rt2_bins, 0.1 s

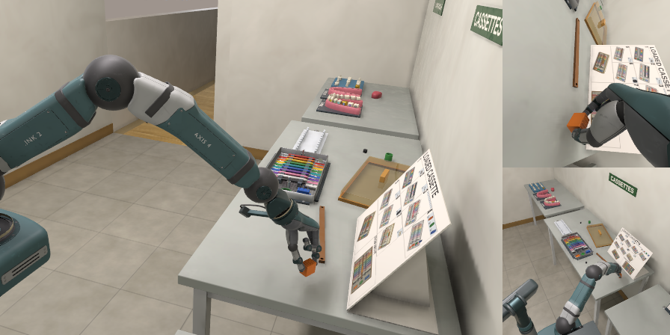R 371 -615 60, -25 -33 -91, 84 -54 -4, 15, tips 15 25 124, 15 67 125, 7 43 64. Base. Camera -452 -711 656, 87 27 -41, 32 -94 7

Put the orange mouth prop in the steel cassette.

0 111 135 129 130 128 122 254 128 128 128 128 128 128 128 129 128 128 128 128
